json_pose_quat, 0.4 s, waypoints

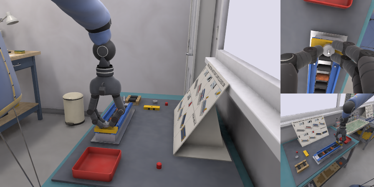R 604 -178 92, 0 0 -100, -99 14 0, 15, tips 0 -20 176, 15 18 177, -15 18 178. Base. Camera 665 -941 442, 8 95 -30, 100 -8 1
{"arm": {"position": [0.604, -0.178, 0.092], "rotation": [0.000, 0.658, -0.753, -0.001], "gripper": 0.015, "thumb": [0.000, -0.020, 0.176], "index": [0.015, 0.018, 0.177], "middle": [-0.015, 0.018, 0.178]}, "base": [0.000, 0.000, 0.000]}

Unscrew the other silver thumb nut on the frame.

{"arm": {"position": [0.603, -0.176, 0.093], "rotation": [-0.002, 0.897, -0.442, -0.002], "gripper": 0.001, "thumb": [0.000, -0.010, 0.172], "index": [0.015, 0.012, 0.175], "middle": [-0.015, 0.009, 0.174]}}
